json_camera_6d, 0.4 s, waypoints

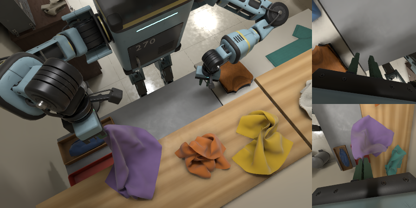R -145 76 508, 14 52 84, 47 72 -52, 2. L 254 -110 1015, 6 37 93, -98 -17 13, 26. Base. Camera 1045, -6 -37 -93
{"right": {"position": [-0.145, 0.076, 0.508], "rotation": [0.874, -0.465, 0.143, 0.466, 0.717, -0.518], "gripper": 0.002}, "left": {"position": [0.254, -0.110, 1.015], "rotation": [-0.211, 0.912, -0.353, -0.976, -0.174, 0.132], "gripper": 0.026}, "base": [0.000, 0.000, 0.000]}

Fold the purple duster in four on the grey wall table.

{"right": {"position": [-0.130, 0.018, 0.533], "rotation": [0.876, -0.462, 0.137, 0.461, 0.721, -0.518], "gripper": 0.003}, "left": {"position": [0.254, -0.109, 1.015], "rotation": [-0.211, 0.912, -0.353, -0.976, -0.174, 0.132], "gripper": 0.026}, "base": [0.000, 0.000, 0.000]}
